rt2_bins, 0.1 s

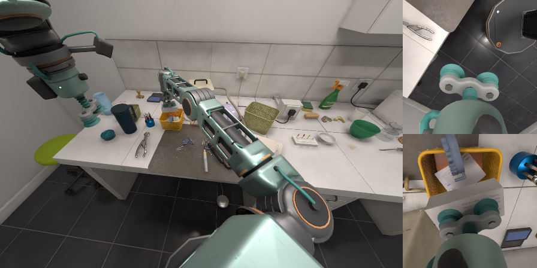R 786 -329 146, 19 -1 -98, 49 87 9, 0. L 460 -11 417, -1 -7 -100, -92 38 -2, 40. Camera 114 -50 605, 56 -44 -71, -62 -79 0

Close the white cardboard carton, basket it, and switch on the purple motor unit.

0 129 127 120 128 127 128 255 128 128 128 128 128 128 0
